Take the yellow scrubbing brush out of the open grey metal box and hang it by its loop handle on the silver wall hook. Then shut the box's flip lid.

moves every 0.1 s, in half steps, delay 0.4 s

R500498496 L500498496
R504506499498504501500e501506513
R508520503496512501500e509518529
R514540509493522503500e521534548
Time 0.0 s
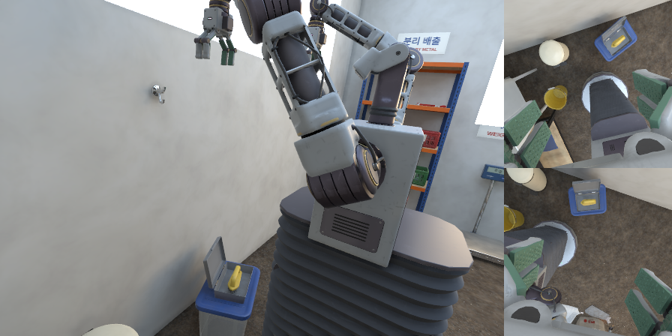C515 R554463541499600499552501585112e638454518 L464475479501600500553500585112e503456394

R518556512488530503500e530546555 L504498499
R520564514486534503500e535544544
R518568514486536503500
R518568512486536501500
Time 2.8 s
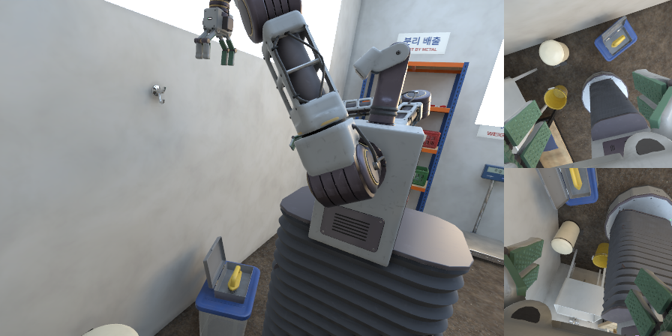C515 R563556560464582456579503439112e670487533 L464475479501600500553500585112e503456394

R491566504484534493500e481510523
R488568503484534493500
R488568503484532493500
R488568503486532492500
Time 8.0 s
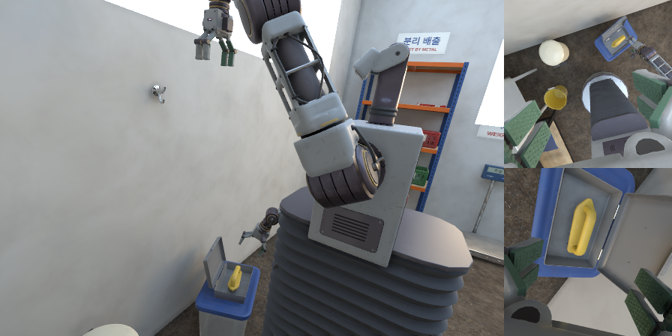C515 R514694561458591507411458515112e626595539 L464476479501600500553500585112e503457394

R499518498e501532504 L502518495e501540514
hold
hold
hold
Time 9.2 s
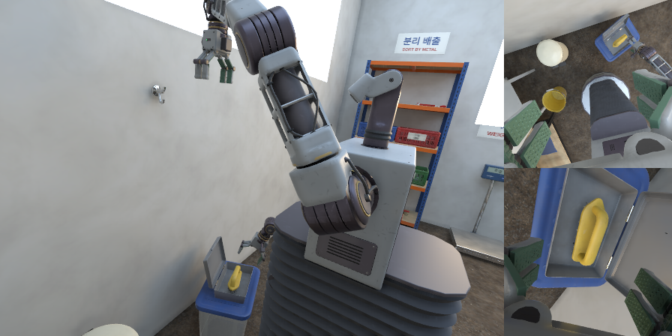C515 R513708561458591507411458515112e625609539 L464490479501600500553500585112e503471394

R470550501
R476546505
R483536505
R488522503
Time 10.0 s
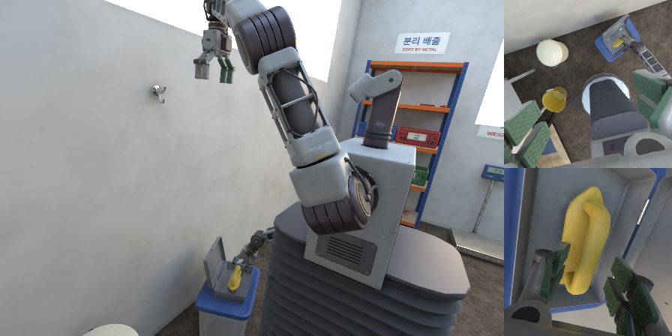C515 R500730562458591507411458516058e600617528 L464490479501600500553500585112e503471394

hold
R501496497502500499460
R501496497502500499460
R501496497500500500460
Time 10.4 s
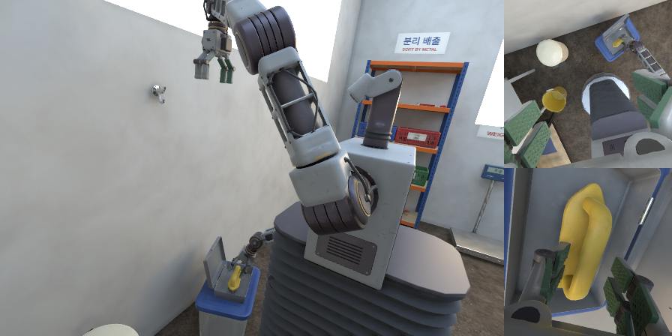C515 R499732562458591507411458516058e597617527 L464490479501600500553500585112e503471394

R500496500500500500460
R500496500500500500469
hold
hold
hold
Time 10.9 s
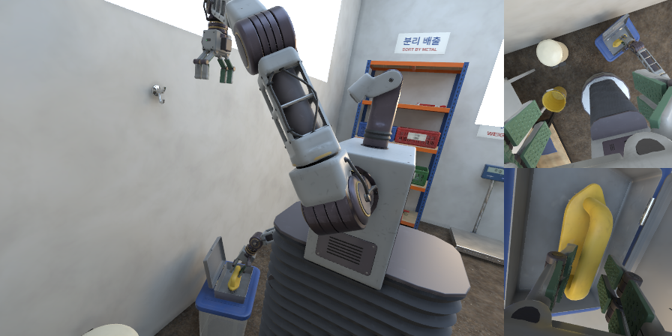C515 R499732562459591508411458516030e597617527 L464490479501600500553500585112e503471394

R503474497
R505448496
R507422497
R509410496
R507398495498502501500
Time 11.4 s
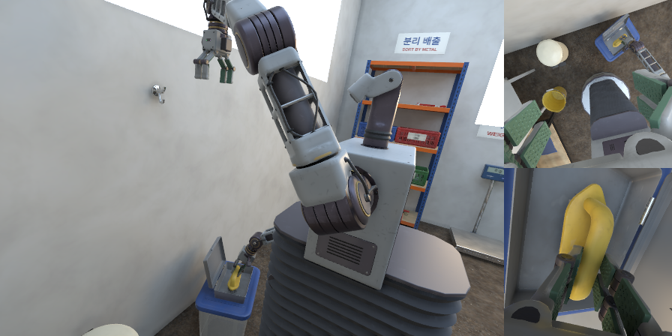C515 R499731562459591507411458516025e597617527 L464490479501600500553500585112e503471394

R504390494496502501500
R498384490494502502500
R492384486490502502500e531466535
R486386480486504503500e519468531
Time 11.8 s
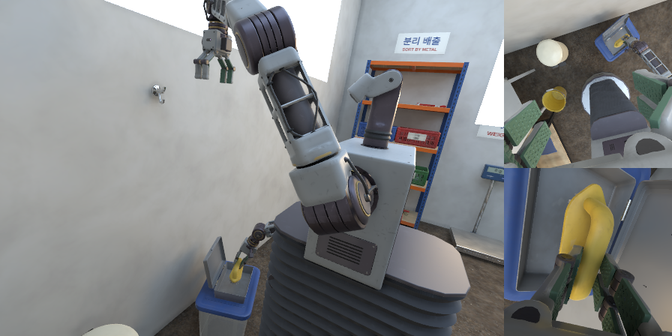C515 R501715561459591508411458516025e609615533 L464490479501600500553500585112e503471394

R478386476484506504500
R471390470481506505500
R465390471478508504500
R462390468476508505500
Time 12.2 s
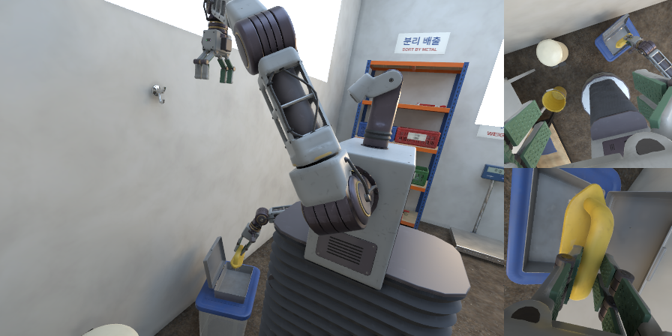C515 R500692559458591504412458520025e619609540 L464490479501600500553500585112e503471394

R461390466475508508500
R463390465475508508500
R462390468476508505500
R462390468476508505500
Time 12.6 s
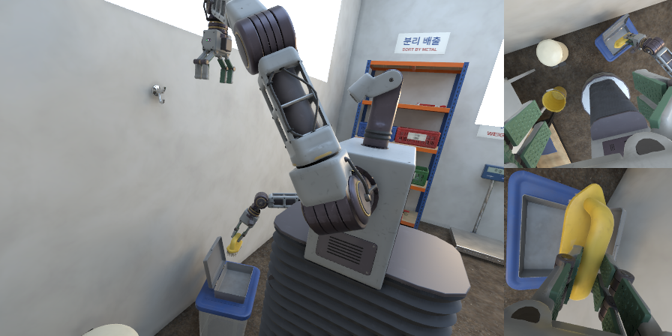C515 R495670554455589494414459530025e620604545 L464490479501600500553500585112e503471394

R463394465477508507500
R463394467477508507500
R463390467476508505500
R463390467476508505500
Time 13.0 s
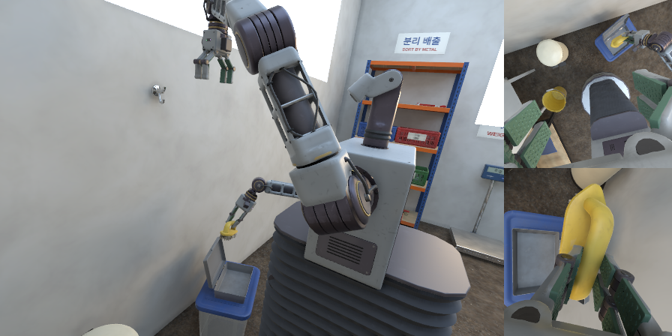C515 R488650548451586483417461540025e617602547 L464490479501600500553500585112e503471394

R463392465477508507500
R463392465477508507500
R465392466477508507500
R465392466477508507500
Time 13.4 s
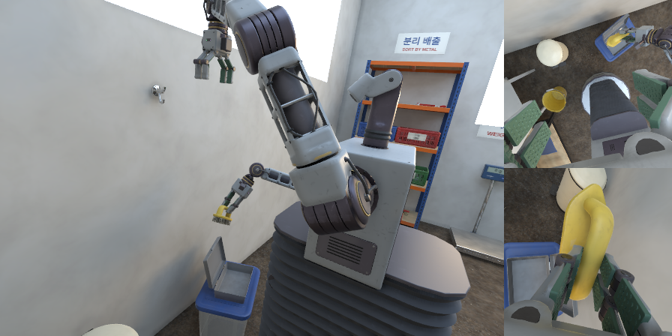C515 R480625540446579471422466553025e610601548 L464490479501600500553500585112e503471394

R465394466477508507500
R463392467477508507500
R463392467478508504500
R463390467478508504500
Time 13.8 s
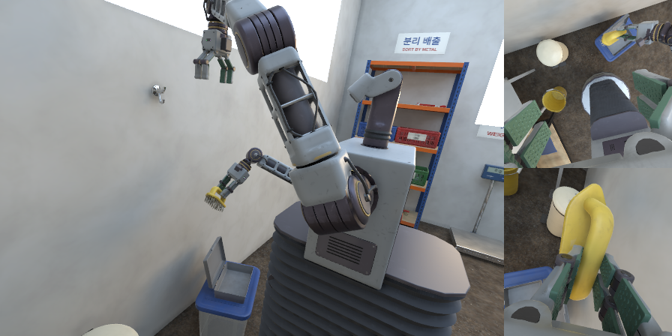C515 R472603533441571461427473562025e601599548 L464490479501600500553500585112e503471394

R465390464477508507500
R465392466477508507500
R465392466477508507500
R465390466477508507500e440478483
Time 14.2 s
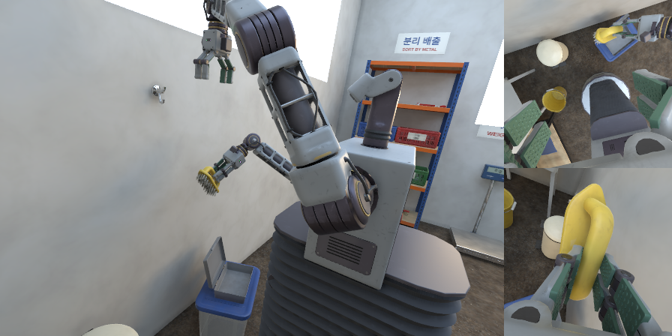C515 R466584528437563455430480569025e591596548 L464490479501600500553500585112e503471394

R465392466477510507500
R465392466477510507500
R465390466477508507500
R466392468477508507500
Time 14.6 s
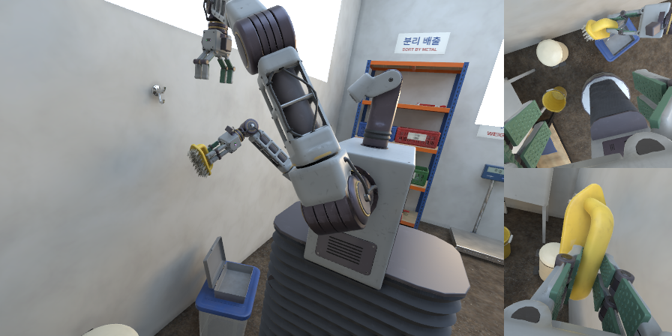C515 R457559520431551448435491576025e579591547 L464490479501600500553500585112e503470394

R465390466477508507500
R465390466477508507500 L501498497
R466392468477510507500e447462474
R473410474481508507500
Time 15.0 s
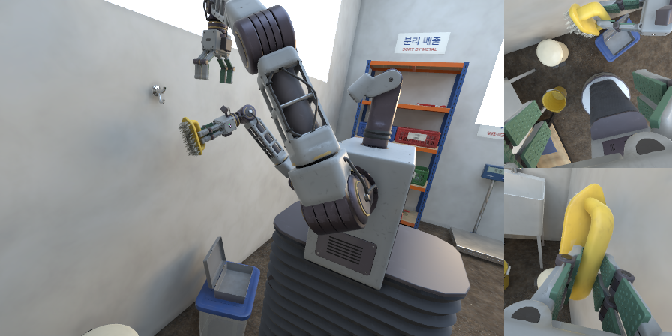C515 R450537514427539444440502580025e567585543 L464490479501600500553500585112e503470394

R484438481487506505500
R492464490
R499484496496502501500
hold
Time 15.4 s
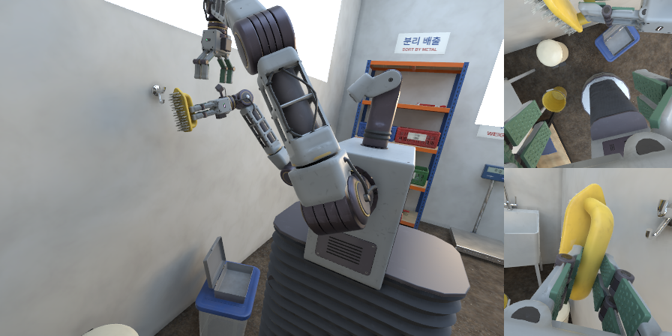C515 R442515507422527443445513582025e556575539 L464490479501600500552500585112e503471394

hold
hold
hold
R503496497
